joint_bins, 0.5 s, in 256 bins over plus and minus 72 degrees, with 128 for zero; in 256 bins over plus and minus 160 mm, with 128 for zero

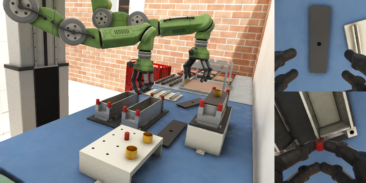R joints -52 0 55 44 42 -123 -68, 372 172 75, 1 0 -100, -96 29 -1, 7, tips 18 -12 146, 18 12 146, -18 5 143, -18 -6 143. L joints 20 11 67 22 43 -123 6, 562 376 141, 0 0 -100, -96 28 0, 71, tips 19 44 146, 18 -44 147, -18 -43 147, -18 44 146. Torso joints 819. Base. Camera 793 -649 325, -46 85 -27, 87 49 8

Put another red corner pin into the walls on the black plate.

128 128 129 128 129 127 129 31 128 118 131 128 138 131 128 137 131 128 120 131 128 128 128 128 128 128 128 145 128 128 128 128 128 128 128 128 128 128 128 128 128 128 128 128
